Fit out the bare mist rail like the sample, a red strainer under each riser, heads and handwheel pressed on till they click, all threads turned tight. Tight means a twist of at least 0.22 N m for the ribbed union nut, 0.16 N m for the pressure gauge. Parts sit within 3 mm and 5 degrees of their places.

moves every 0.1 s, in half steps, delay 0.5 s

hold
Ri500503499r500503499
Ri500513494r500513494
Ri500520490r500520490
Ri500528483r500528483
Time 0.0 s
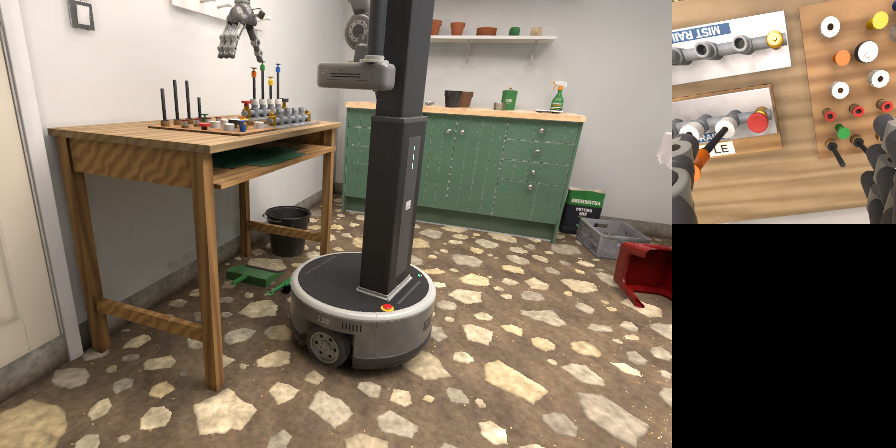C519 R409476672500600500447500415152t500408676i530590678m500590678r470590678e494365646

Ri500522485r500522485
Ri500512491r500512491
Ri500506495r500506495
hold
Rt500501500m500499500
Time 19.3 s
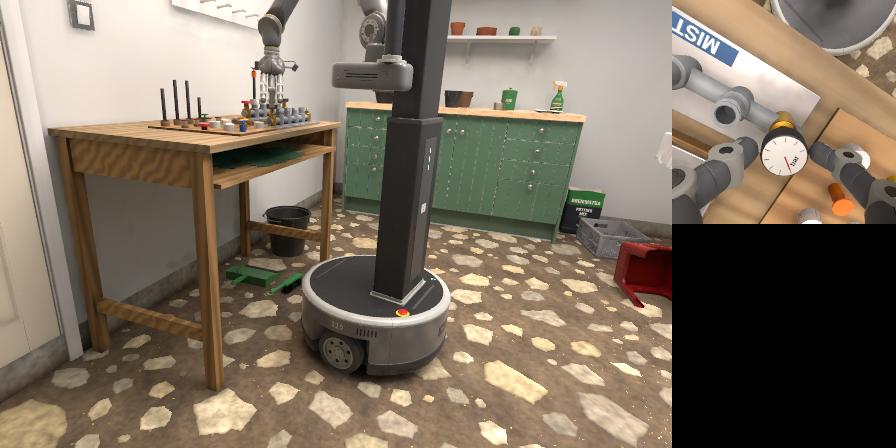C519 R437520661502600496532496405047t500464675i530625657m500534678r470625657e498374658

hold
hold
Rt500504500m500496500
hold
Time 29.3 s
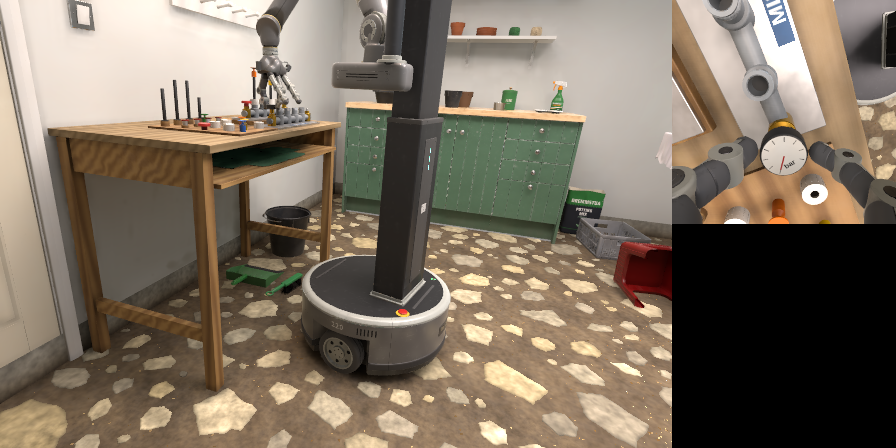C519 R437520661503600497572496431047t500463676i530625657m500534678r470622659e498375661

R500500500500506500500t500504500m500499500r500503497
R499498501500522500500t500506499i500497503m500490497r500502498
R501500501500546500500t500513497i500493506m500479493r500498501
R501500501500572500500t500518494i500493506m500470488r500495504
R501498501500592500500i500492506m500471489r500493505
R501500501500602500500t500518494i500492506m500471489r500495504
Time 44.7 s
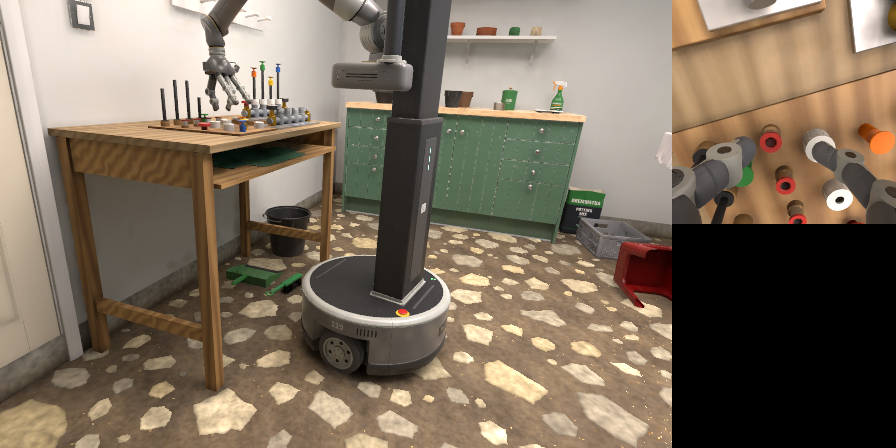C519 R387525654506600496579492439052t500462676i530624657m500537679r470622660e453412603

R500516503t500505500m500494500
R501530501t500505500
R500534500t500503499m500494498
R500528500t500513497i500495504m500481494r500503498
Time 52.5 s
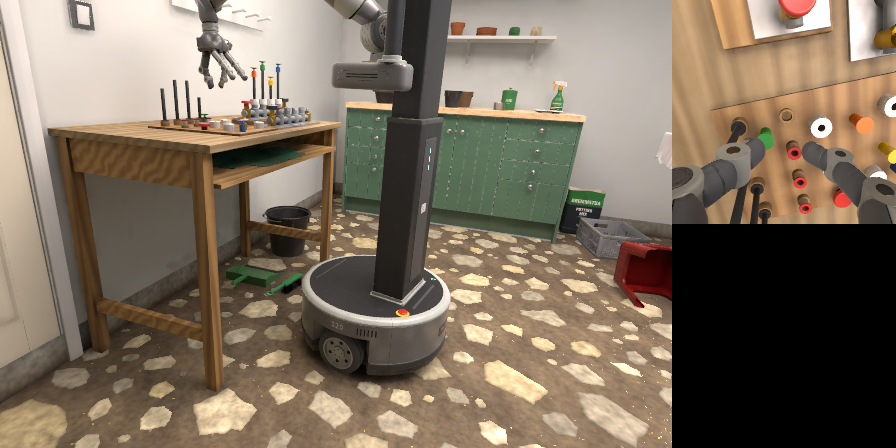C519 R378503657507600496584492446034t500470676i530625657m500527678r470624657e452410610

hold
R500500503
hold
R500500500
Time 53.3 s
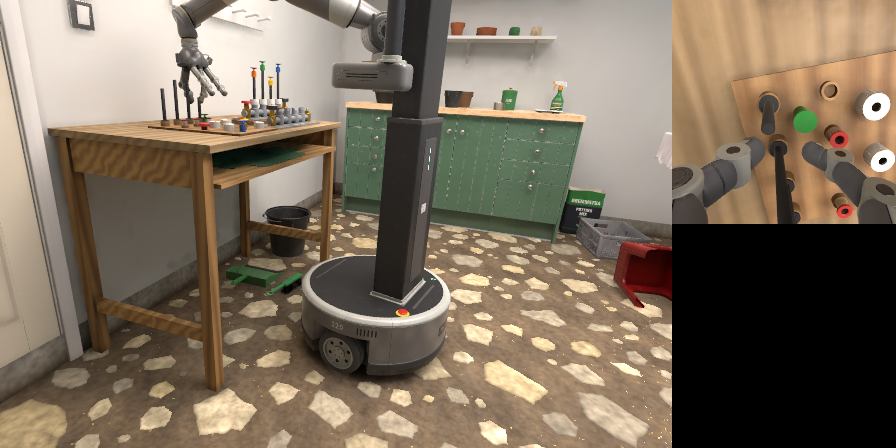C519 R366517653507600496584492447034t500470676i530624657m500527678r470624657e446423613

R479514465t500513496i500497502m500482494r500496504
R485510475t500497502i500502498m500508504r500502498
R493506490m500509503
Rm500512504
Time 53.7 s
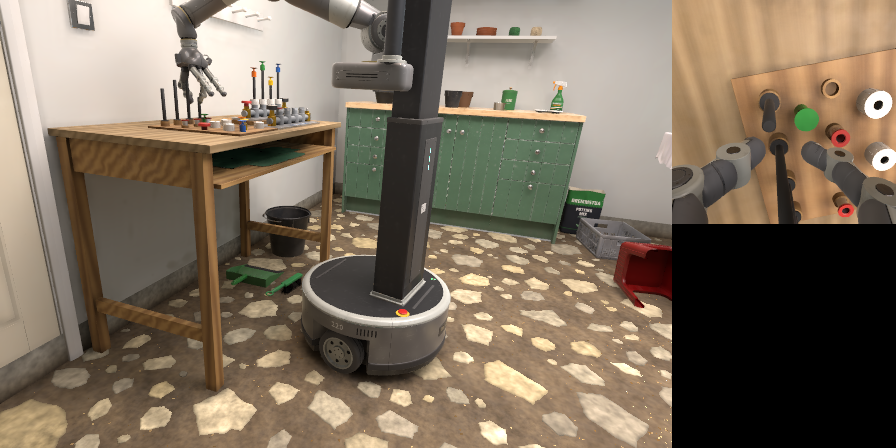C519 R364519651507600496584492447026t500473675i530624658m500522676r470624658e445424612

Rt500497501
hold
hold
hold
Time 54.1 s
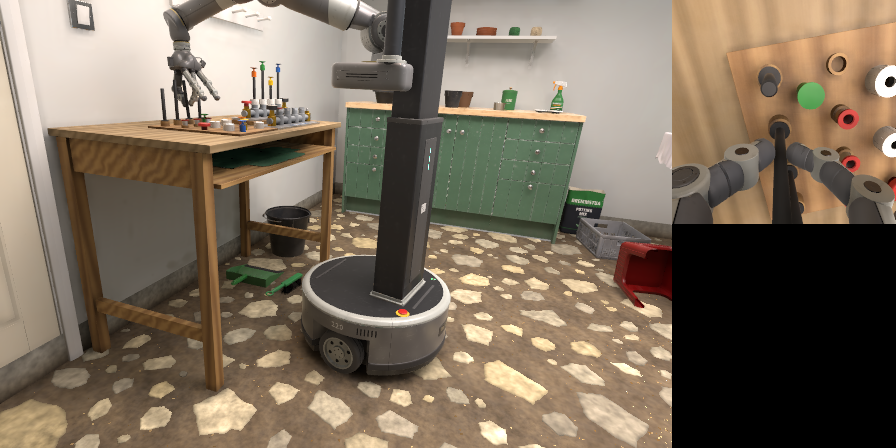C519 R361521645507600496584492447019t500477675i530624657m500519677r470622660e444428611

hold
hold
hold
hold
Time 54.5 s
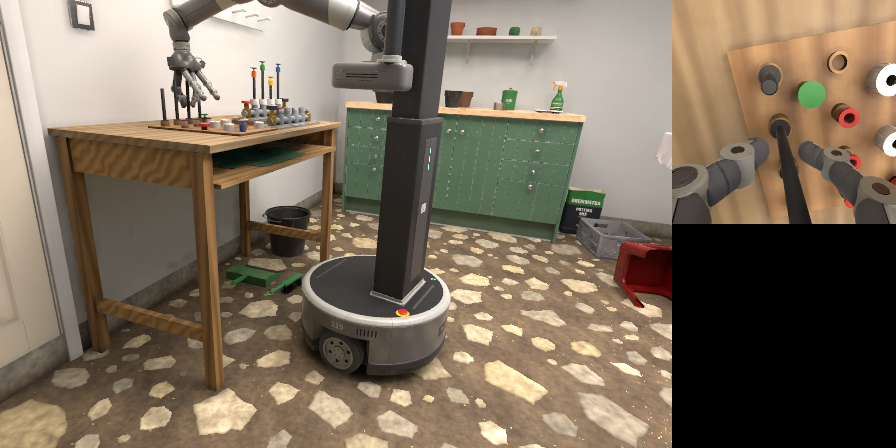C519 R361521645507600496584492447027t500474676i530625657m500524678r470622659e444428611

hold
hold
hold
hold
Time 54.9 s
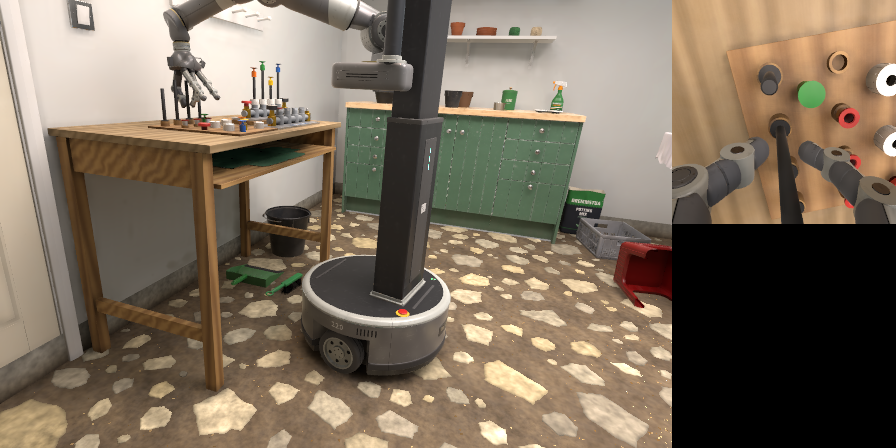C519 R361521645507600496584492447027t500474676i530625657m500524678r470622659e444428611

hold
hold
hold
Rt500504500m500496500
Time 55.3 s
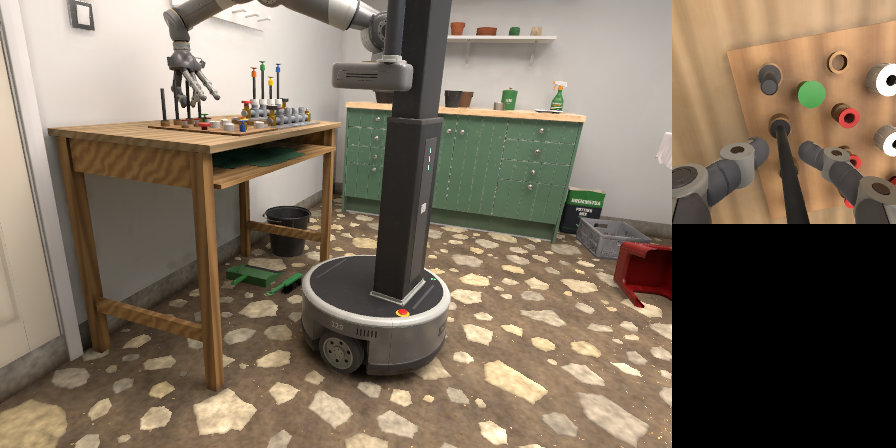C519 R361521645507600496584492447027t500474676i530625657m500524678r470622659e444428611

Rt500508500m500493500
Rt500506498i500498502m500491497r500501499
Rt500502500i500500501m500497500r500503498
Rt500504500m500496500
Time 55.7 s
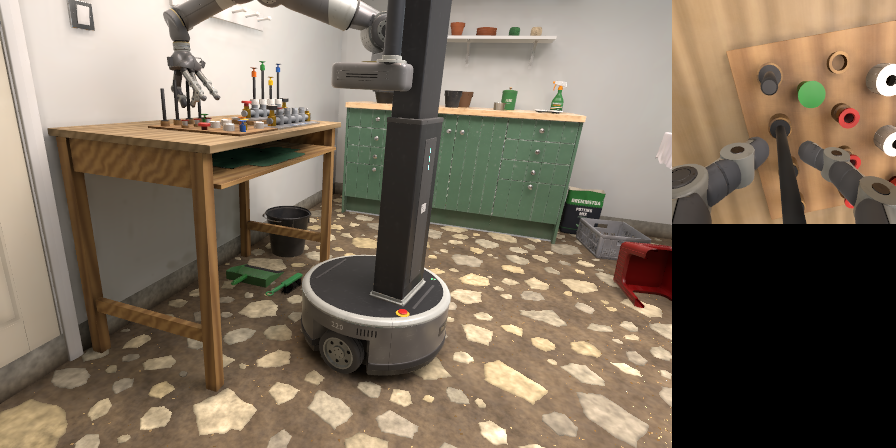C519 R361521645507600496584492447027t500474676i530625657m500524678r470622659e444428611

Rt500503501m500498502
Rt500504501m500497501
Rt500504498m500493497r500500501
Rt500512494i500497502m500480490r500494505
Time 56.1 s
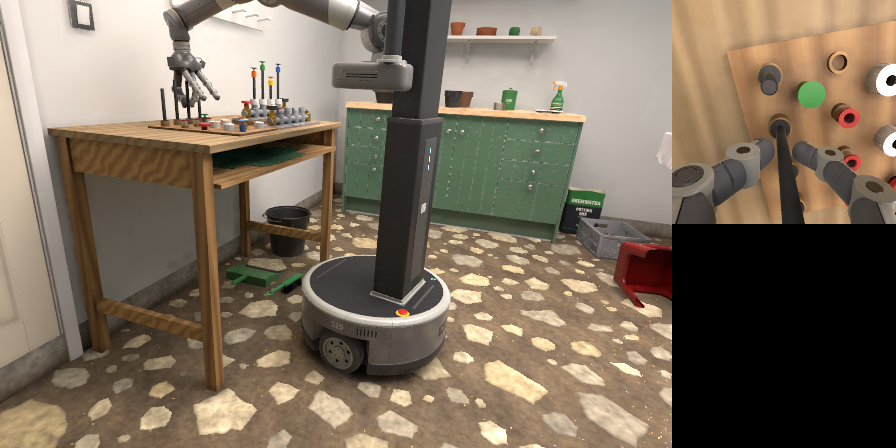C519 R361521645507600496584492447013t500480675i530624657m500516677r470622659e444428611

Rt500517491i500493506m500472485r500493506
R500496500t500516493i500491507m500476488r500490508
R500486500t500518492i500493505m500471485r500494505
R504472502t500519491i500494504m500469483r500496503
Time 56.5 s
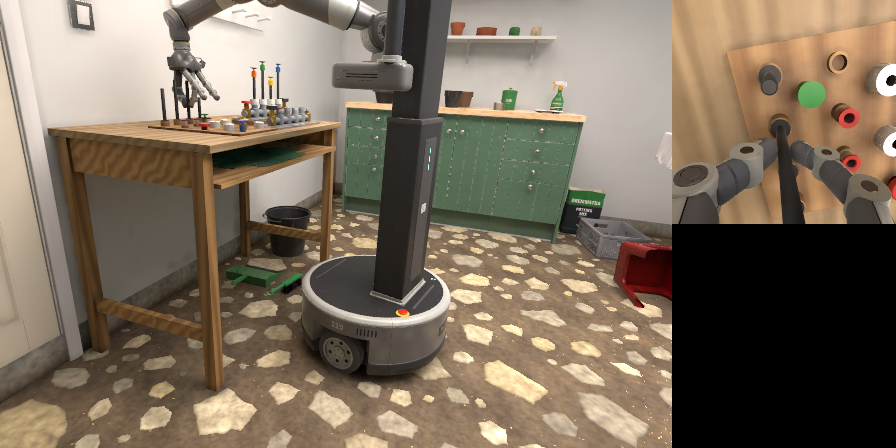C519 R361521645507600496584492447009t500482676i530623658m500515678r470625657e444428611

R515456505t500520491i500492505r500498502
R531448513i500492505
R561454525i500492505r500498501
R592462535
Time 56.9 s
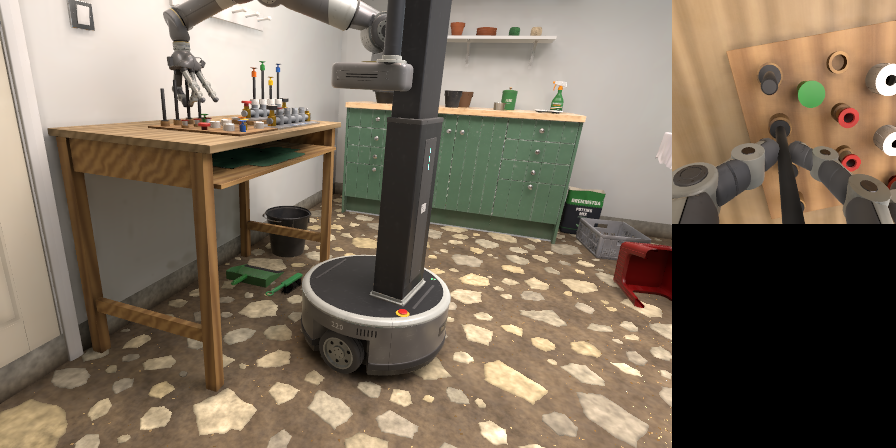C519 R361520645507600496584492447006t500484674i530613666m500513677r470611668e444427611

R607468540t500519491i500496502m500470484
R612474541
R612478544
R613480543i500497501r500504497
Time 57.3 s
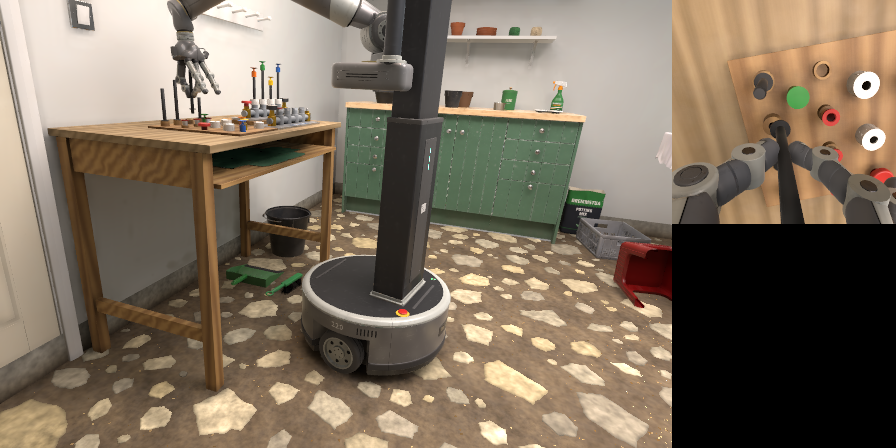C519 R368510648506600496584492447005t500484674i530605672m500513677r470608670e449416608

R614480544
R613482543i500497501
R612482544i500496501
R612484544
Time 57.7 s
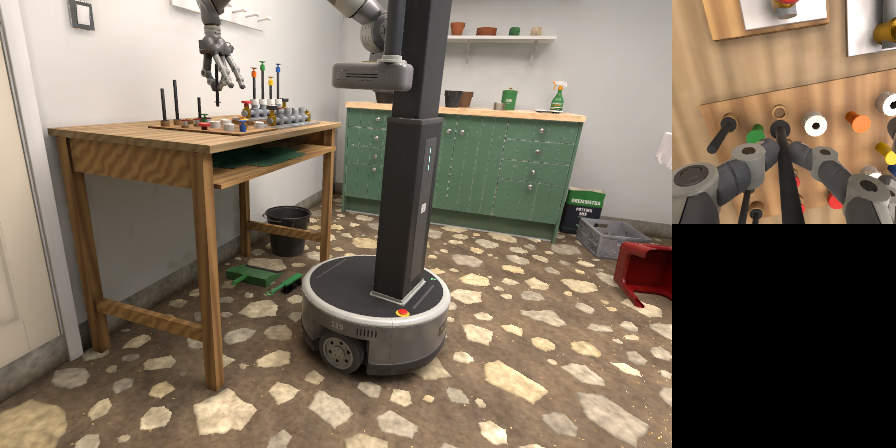C519 R392504657506600496585493447005t500484674i530600674m500513677r470604673e461398604

R612486544
R607490542
R581498531
R552506520
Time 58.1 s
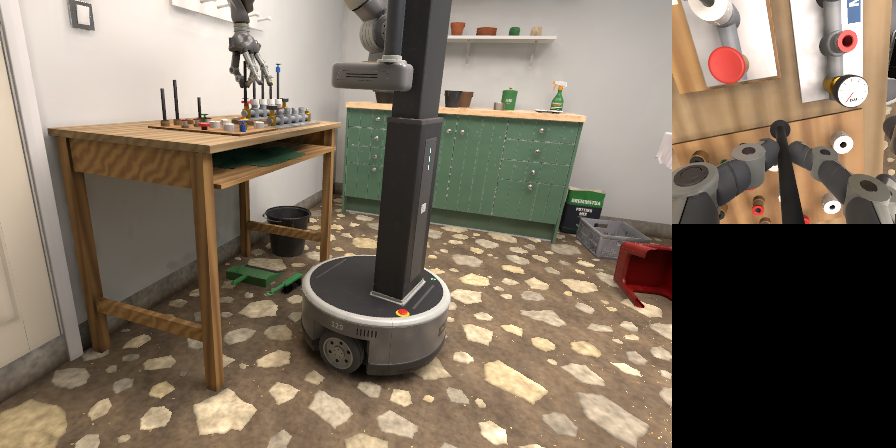C519 R417500666506600496585493447005t500484674i530596676m500513677r470602674e473385606

R524508511
R507504505
R501500501
hold
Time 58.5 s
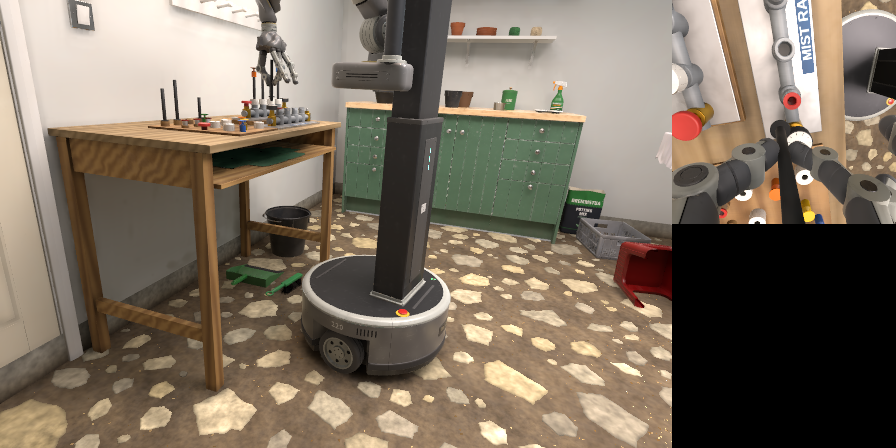C519 R440498675506600495585493447005t500484674i530594676m500513677r470602674e484376610

hold
R500510503
R500524503
R500526500
R500520500
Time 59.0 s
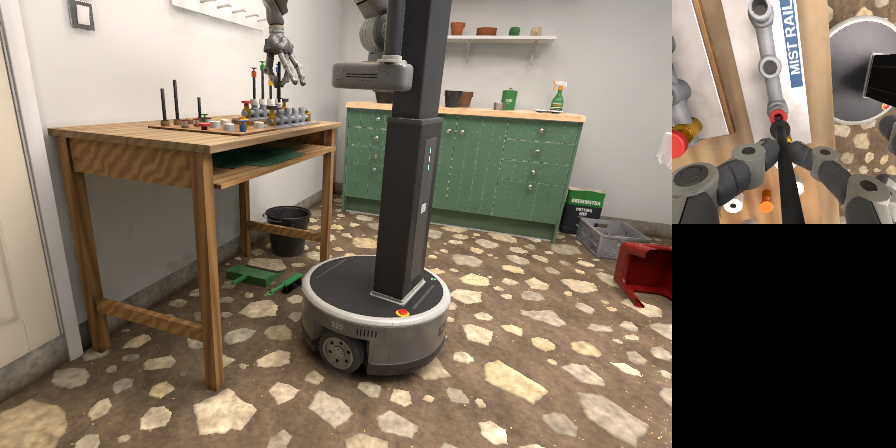C519 R443499676507600496584492447005t500484674i530594676m500513677r470602674e484375611

R500518500
R501518501
R501518501
R500516500
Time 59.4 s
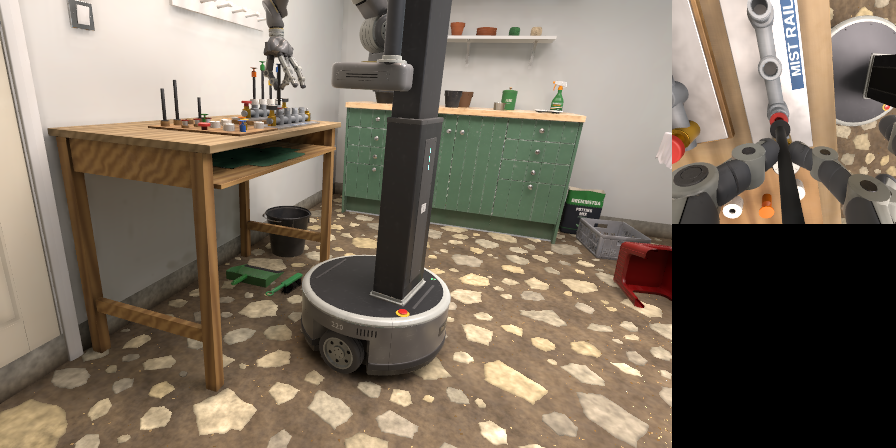C519 R443503676507600496584492447005t500484674i530594676m500513677r470602674e482377611

R501510499
hold
hold
hold
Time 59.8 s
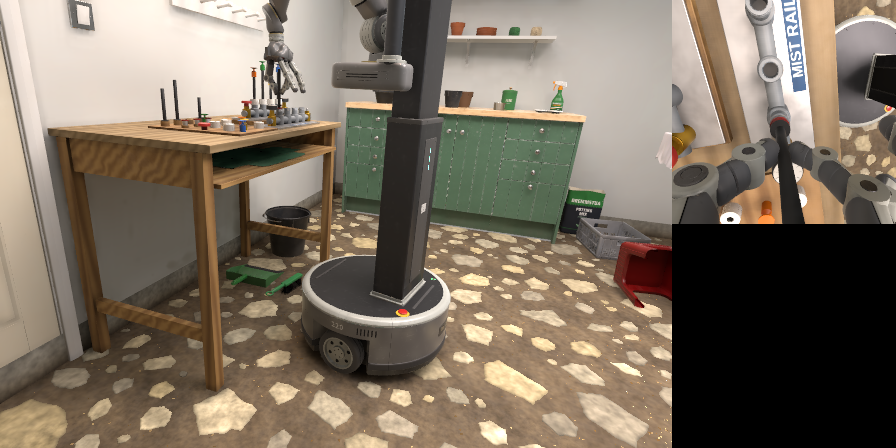C519 R443507676507600496584492447005t500484674i530594676m500513677r470602674e479379612

hold
hold
hold
hold
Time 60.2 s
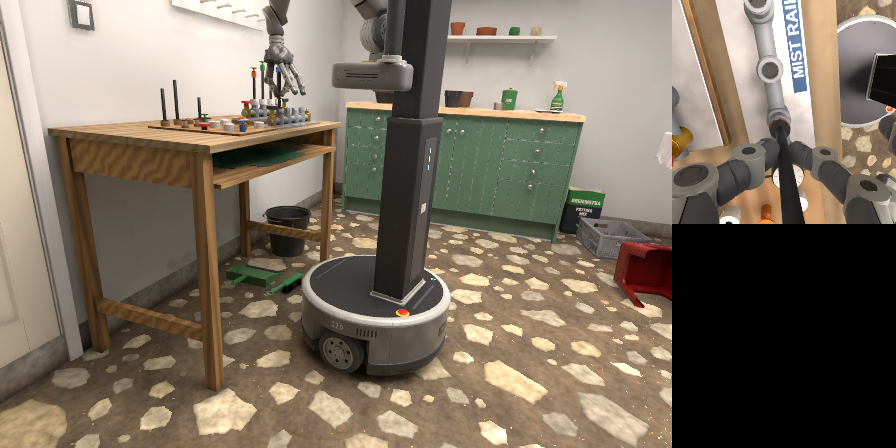C519 R443509676507600496584492447005t500484674i530594676m500513677r470602674e478379612

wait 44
Rt500514494m500478490r500504497
Rt500504499m500493498r500502499
Rt500499500m500501500r500501500
R499500499500498500500t500498500m500502500
R493498490t500497500m500503500
R488494475t500495500i500502499m500504500r500502499
R484496447t500485500i500516492m500515500r500512492
R483504420499500501500t500483501i500520489m500518501
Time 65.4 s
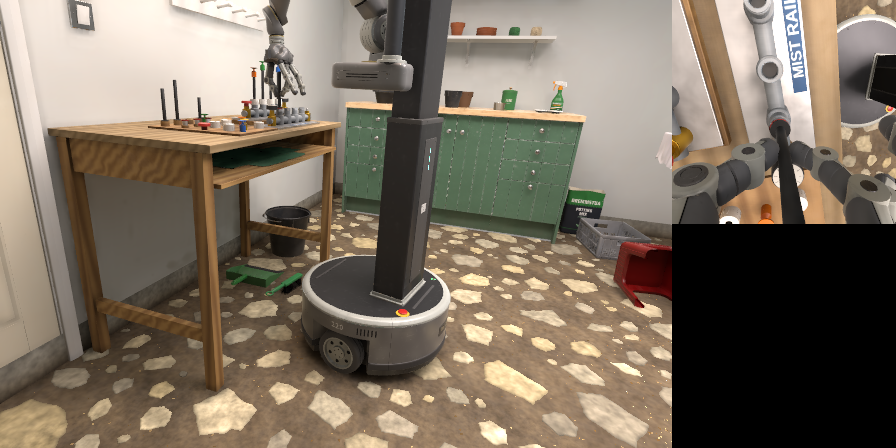C519 R443508676507600496584492447008t500483675i530594676m500514677r470602674e479379612

R491516410490502507500t500486501r500515489
R499528414480506513500i500516489r500510492
R501532431474506519500t500496500m500503500
R498532442471506522500i500509493r500507494
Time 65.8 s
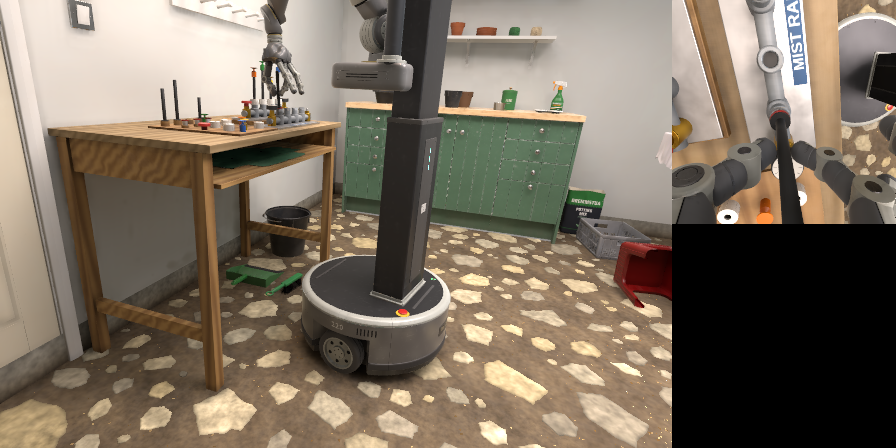C519 R441508670507600496585492448019t500477675i530598674m500520677r470605672e480379608

R493532449471508522500r500507494
R486534453472508523500t500499500
R475538455472506523500
R469542458475506520500
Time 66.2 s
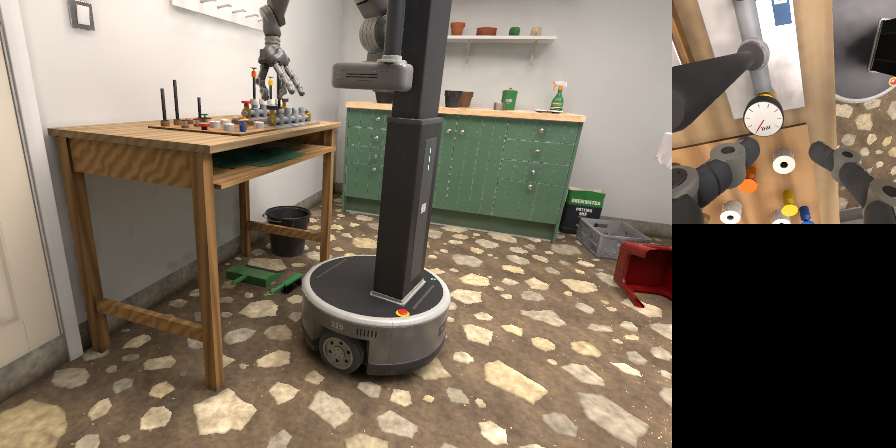C519 R439513651498599484584493446047t500464676i530621660m500534678r470617663e485376608

R469540469484504515500
R474532483491502508500
R485518492496502504500
hold
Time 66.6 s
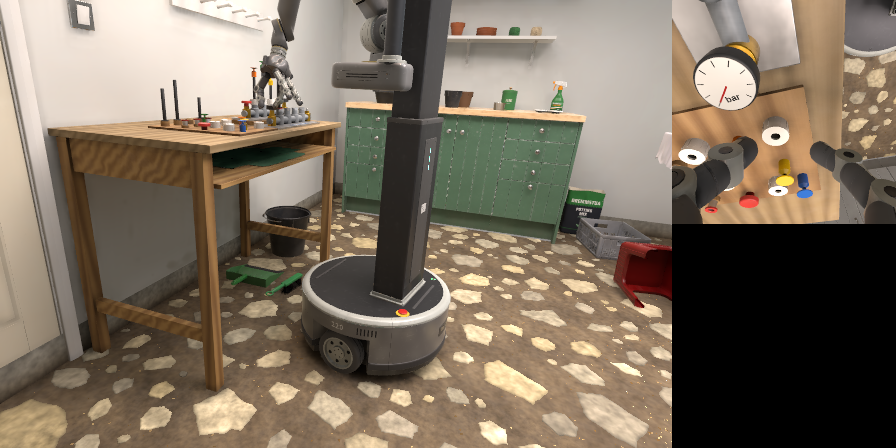C519 R436521640481591464582495443048t500463676i530624658m500535678r470624658e481377617

hold
hold
hold
hold
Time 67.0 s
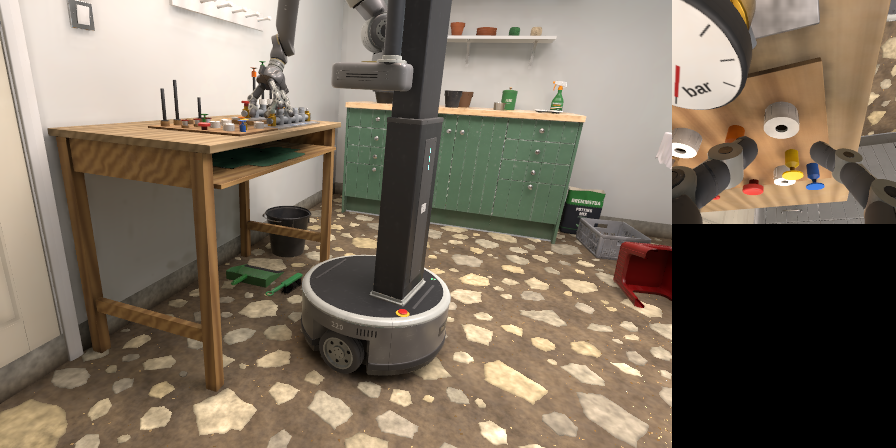C519 R430528634474587458581496441049t500463676i530624658m500535678r470624657e473383620

hold
hold
R500516500
R501532501
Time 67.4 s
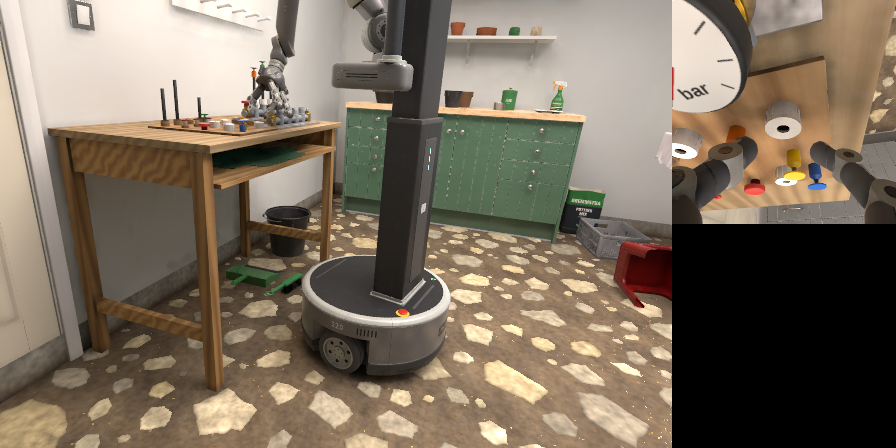C519 R430528635473587458581496441049t500463676i530624657m500535678r470624657e473383620

R500536503
R500528500
R501516499
hold
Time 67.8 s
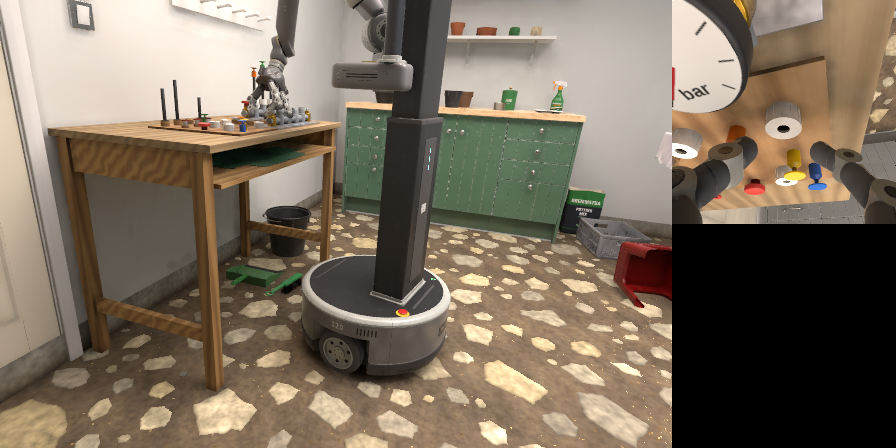C519 R430529634473587458581496441049t500463676i530624657m500535678r470624657e472384620

hold
hold
hold
hold
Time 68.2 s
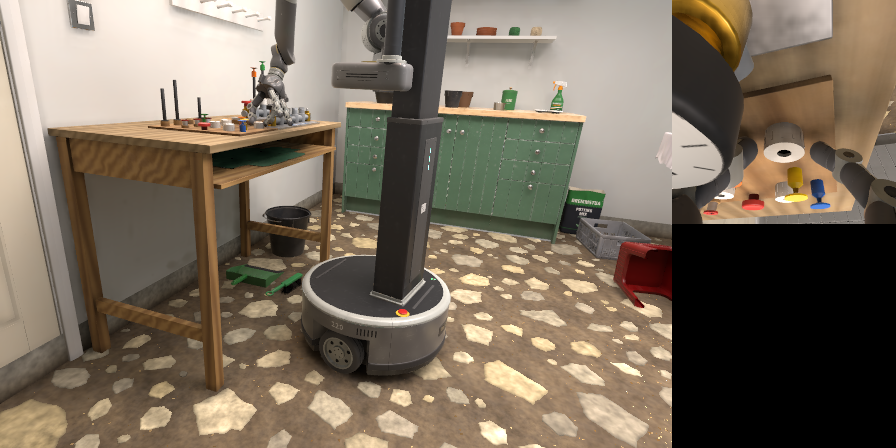C519 R430535635473587457581496441049t500463676i530624657m500535678r470624657e467388621

hold
Rt500505500m500495500
hold
Rm500495500
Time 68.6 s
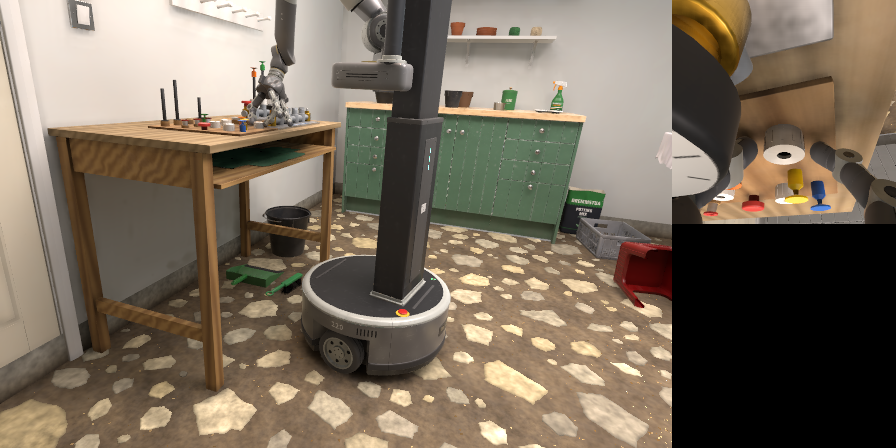C519 R430535635473587458581496441049t500463676i530624657m500535678r470624657e467388621

Rt500505500m500495500
Rt500504500m500495500
Rt500501500m500498500
Rt500505498i500499501m500491497r500498502
Rt500512496i500496504m500480493r500493506
Rt500519494i500492507m500471489
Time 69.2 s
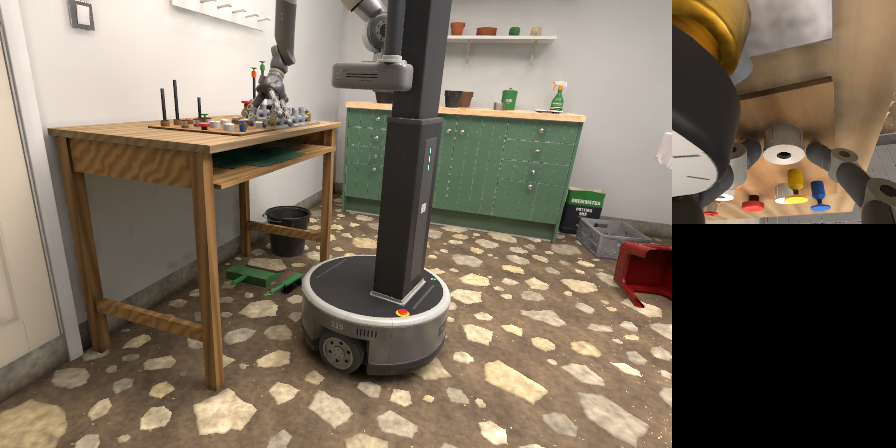C519 R430535635473587458581496441039t500468676i530624657m500530678r470624657e467388621

Ri500491507m500473489r500492506
R501488501t500519494i500492506r500492506
R504468502i500492506m500474490r500492506
R511440506t500518494i500492505m500475490r500492505
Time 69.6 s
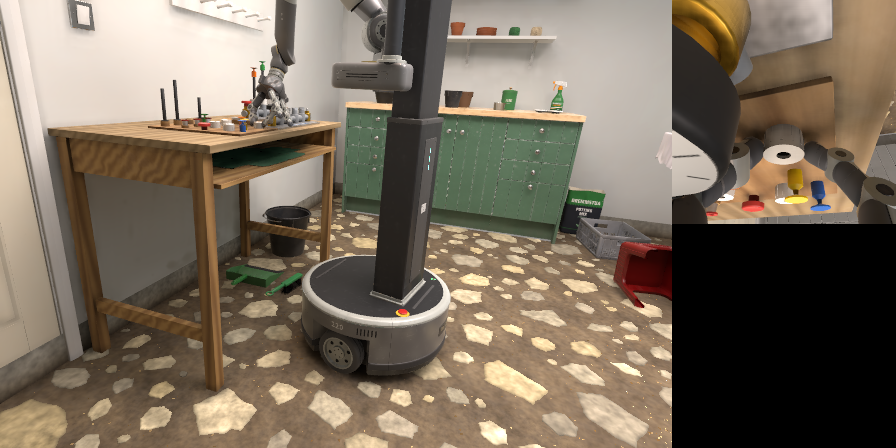C519 R430535635473587458581496441033t500470675i530624658m500526678r470624658e467388621

R522414515t500517495i500492505m500475491r500492505
R531400531500492500500r500492505
R538400547500478500500i500494503m500476491r500492505
R535406558499460499500t500516495i500494503
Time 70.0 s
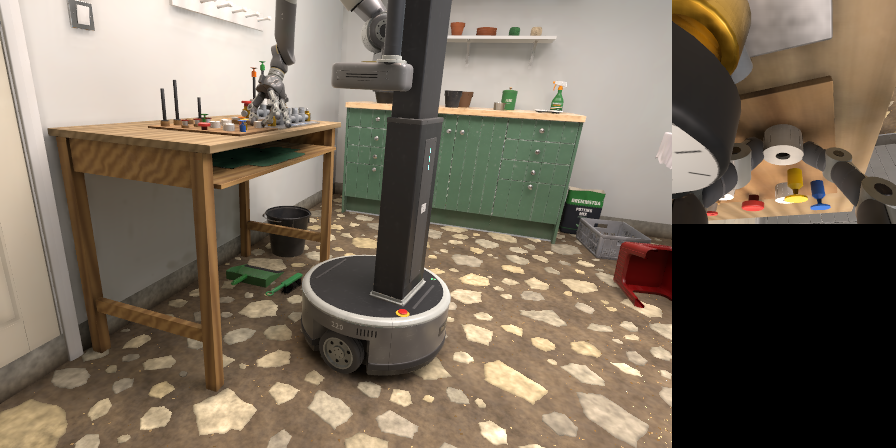C519 R430533635474587458581496441031t500471675i530614666m500525677r470614666e470386621

R530416562499442499500t500515495i500494503m500477492
R523426563499430499500i500494503m500478492
R516434561500426497500t500514496i500495502m500479493
R512438560500426497500
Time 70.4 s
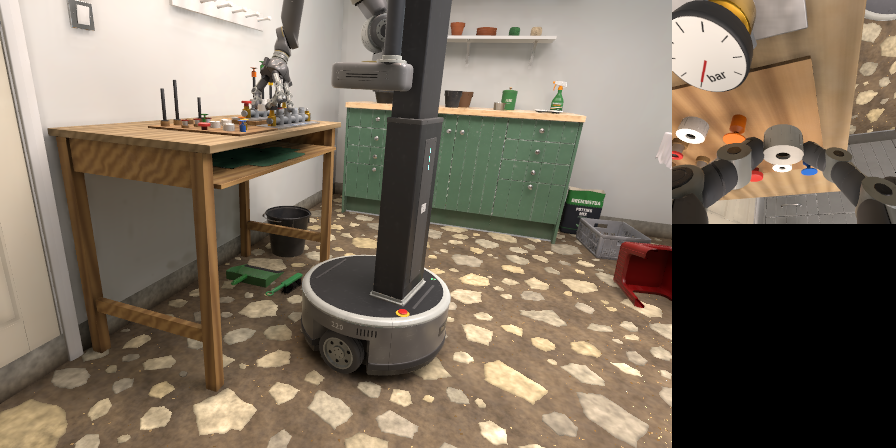C519 R436514639475587457583497445031t500471675i530605671m500525677r470604672e488372624

R509438563499426499500i500497501m500480493
R502438569499428499500
R494438579499432499500t500513496m500481493
R489458573499450499500
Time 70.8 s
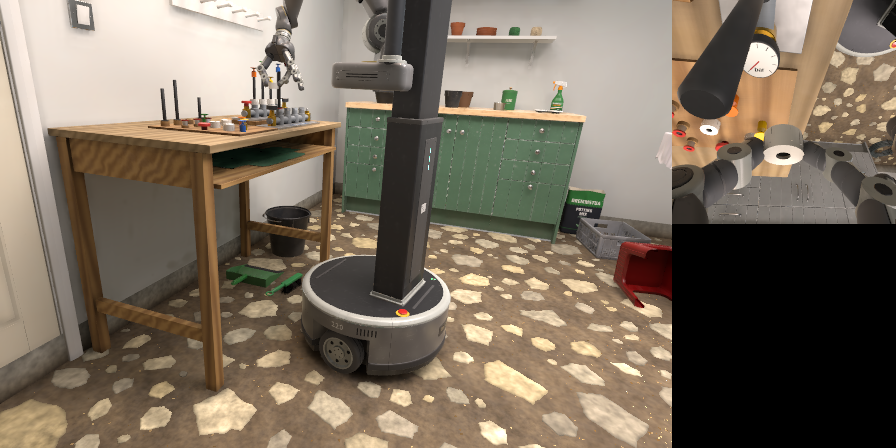C519 R442496653496587450599497486031t500471675i530598675m500525677r470600675e492370631

R487492550499474499500m500481494
R489510526
R495508510500498500500
R499502501
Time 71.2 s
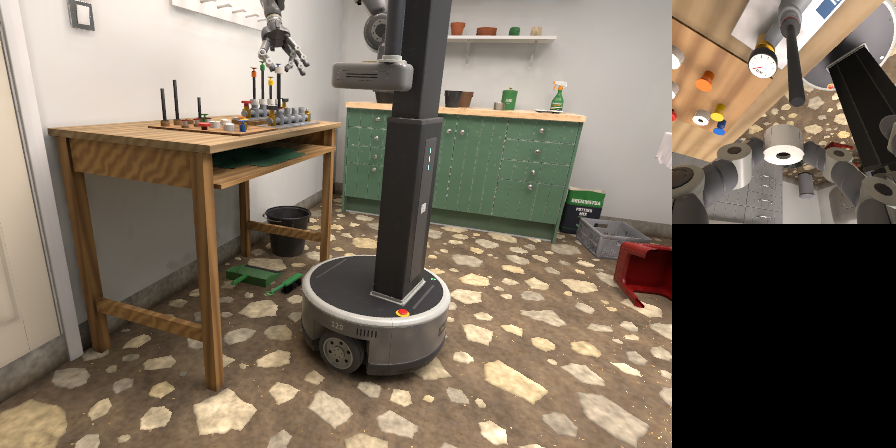C519 R444482667523587456592496540031t500471675i530595676m500525678r470599675e487373637

hold
hold
Rt500512496m500482494
R500502500
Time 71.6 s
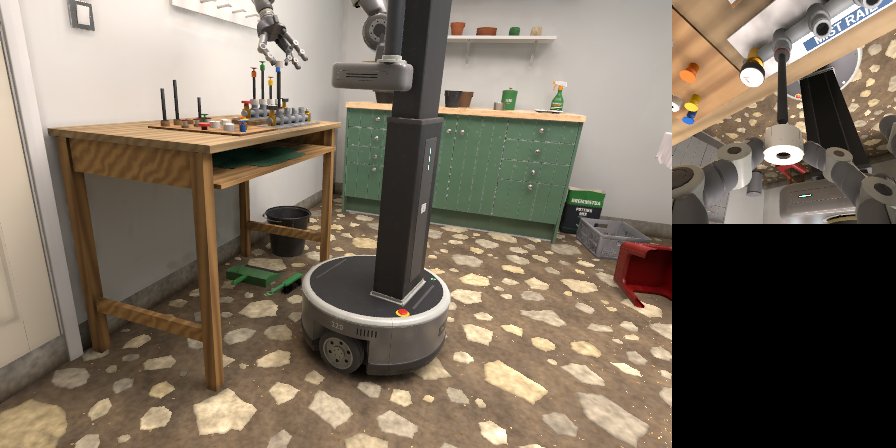C519 R442480677531586460583496555031t500471675i530595676m500526678r470599675e483377640

R501516499m500483494
R501532499501500501500m500482494
R500534500
R500526500
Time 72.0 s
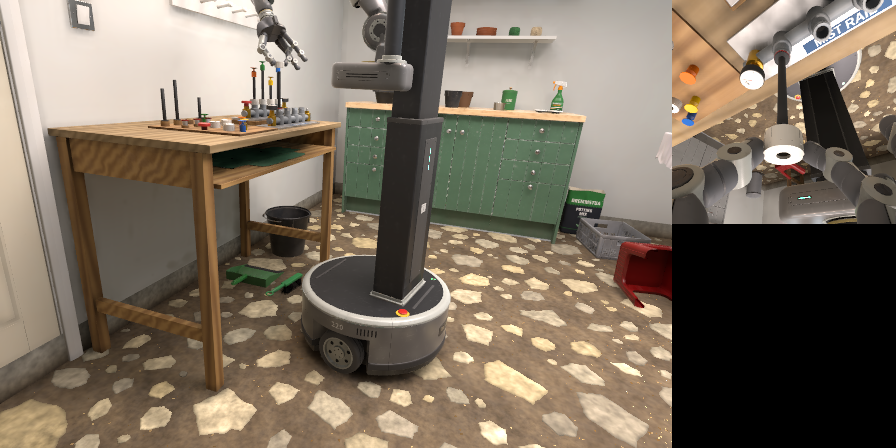C519 R442480677531587460583496555031t500471675i530595676m500526678r470599675e483377640

R500520500
R500518500
R500522500
R500530500e483512497
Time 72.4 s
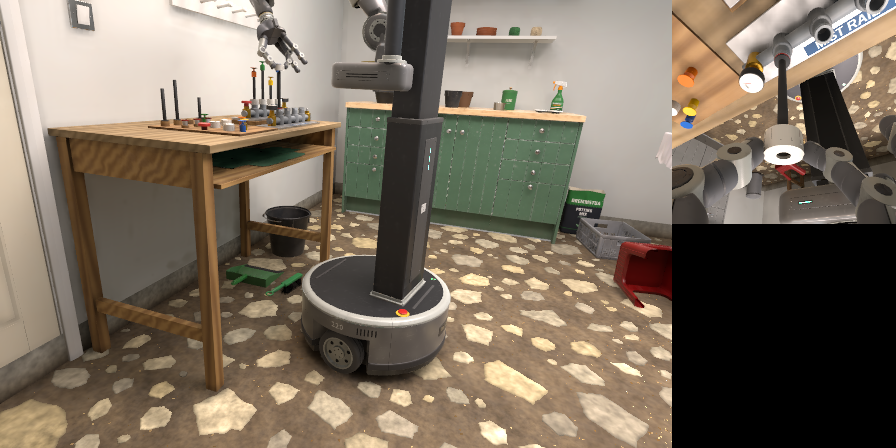C519 R442484677530587461583496556031t500471675i530595676m500526678r470599675e481378640

R501550501
R500570500
R501582501
R501582501
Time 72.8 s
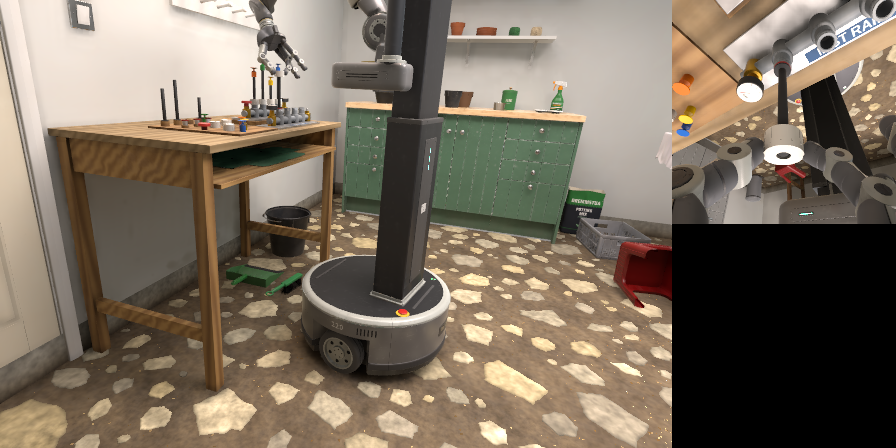C519 R442489677530587461583496555031t500471675i530595676m500526678r470599675e479380641

R500566500
R500546500
R501530499
R501522499
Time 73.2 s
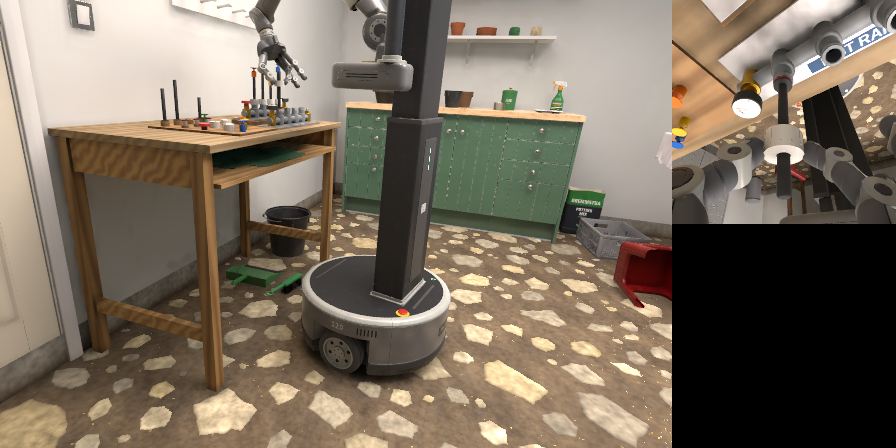C519 R442502677530587461583496556031t500471675i530595676m500526678r470599675e471386642

R500518500
R500516500
R501514501
R501514501
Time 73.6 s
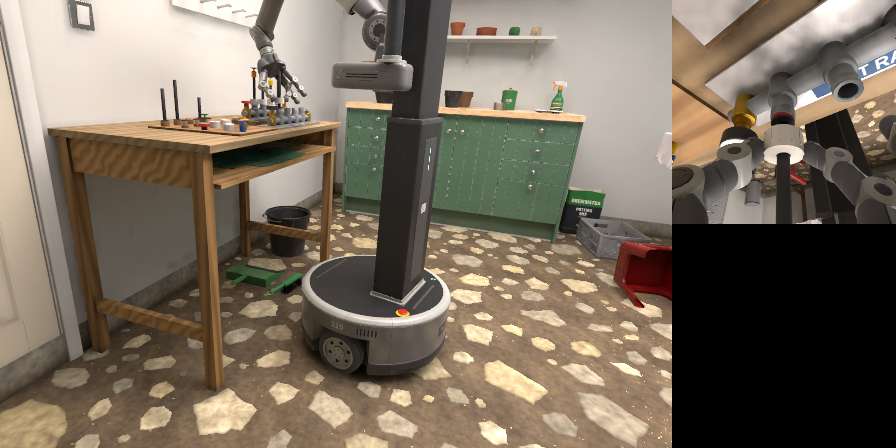C519 R442515677530587461583496555031t500471675i530595676m500526678r470599675e466392644

R500508500
hold
Rt500513496m500480493
Rt500514496
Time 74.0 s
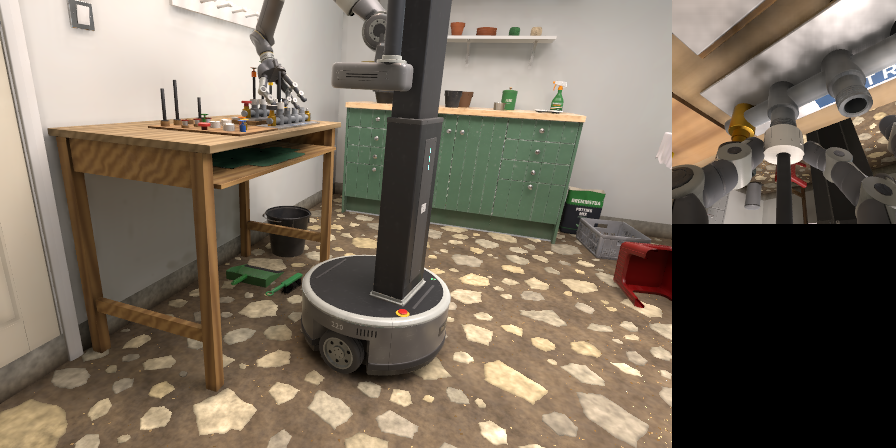C519 R442519677530587461583496555031t500471675i530595676m500526678r470599675e465394644

R500504500500502500500m500479493
R501504501500520500500
R504504502500540500500
R506504503500562500500
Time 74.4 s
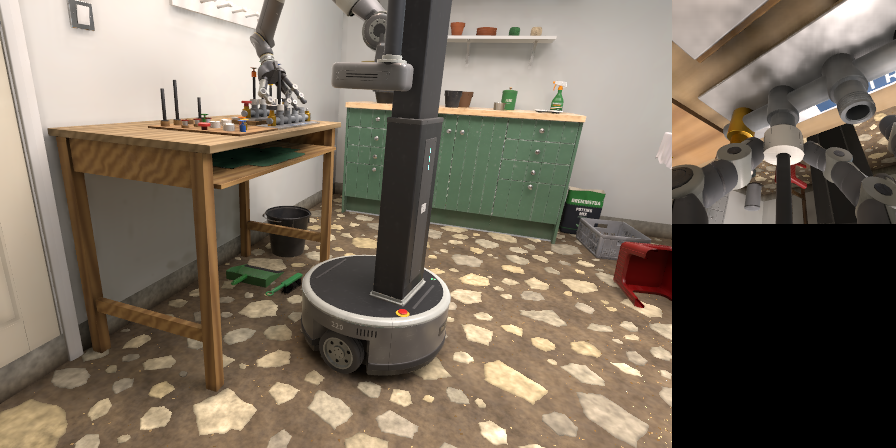C519 R442520677530587461583496555031t500471675i530595676m500525678r470599675e464394645

R507504502500580500500
R508504500500588500500t500513496m500480493
R508502500500590500500
R507502499500590500500
R506502497500588500500
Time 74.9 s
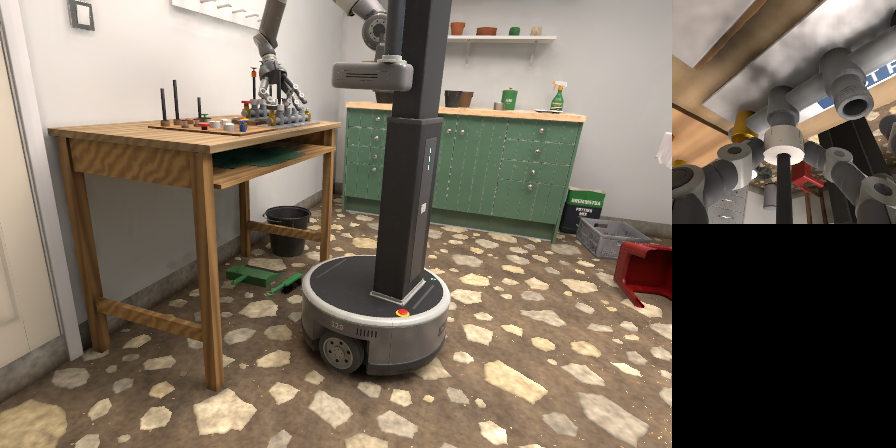C519 R443520677521587455593496537031t500471675i530595676m500526678r470599675e466393646

R506502497500588500500
R506502495500590500500e517474454
R503502494501590499500
R503502494501584499500
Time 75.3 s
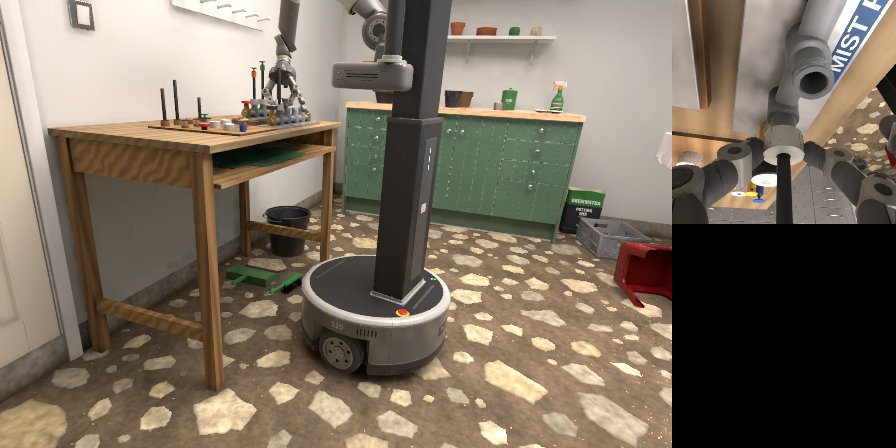C519 R443521677489587452596496472031t500471675i530594676m500526678r470599675e471387646

R503502494500568500500
R502502496500548500500
R501502499500526500500
hold
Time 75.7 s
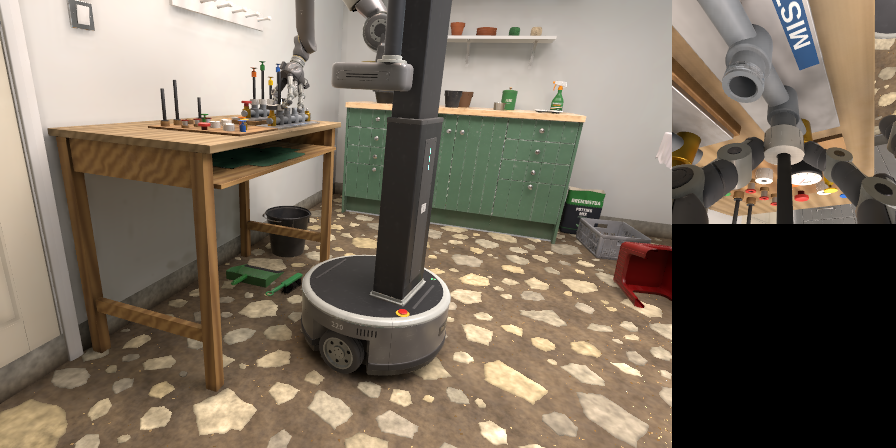C519 R444521677461587469557496418031t500471675i530594676m500526678r470599675e475382636

hold
Rt500510497m500484495
R500502500501498499500t500503499m500494499
R500502503500482500500t500499500m500501500
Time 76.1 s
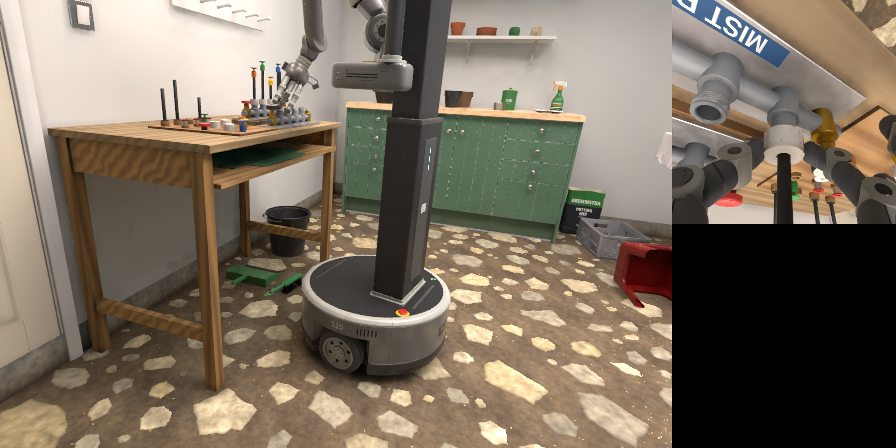C519 R444521676452587489515496401031t500471675i530594676m500526678r470599675e478379628

R498502504500460500500t500498500m500502500
R497502506500436500500t500497500m500503500
R497500506497420500500t500497500
R495500507497412500500m500501500
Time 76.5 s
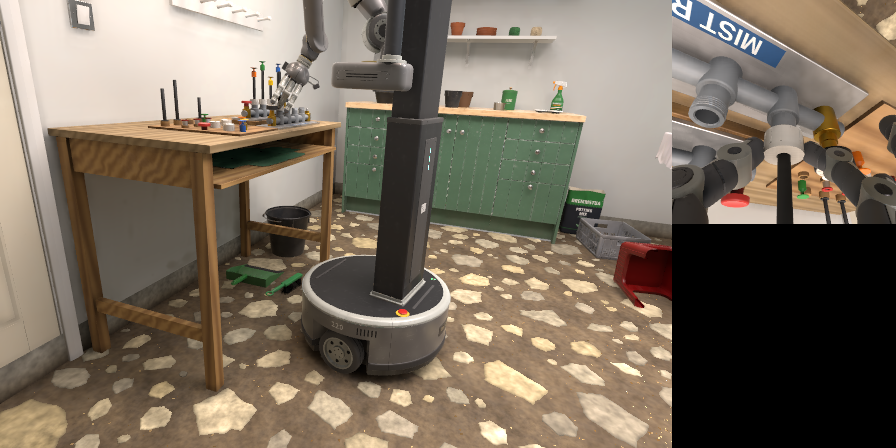C519 R444521676451587490514496401031t500471675i530594676m500526678r470599675e478378628

R495500507497412500500i500510495m500502500r500508495
R494500505499412499500i500519489m500502500r500514491
R493500504499412499500i500520488r500518488
R493500501499412499500t500499500i500518488m500501500r500515489
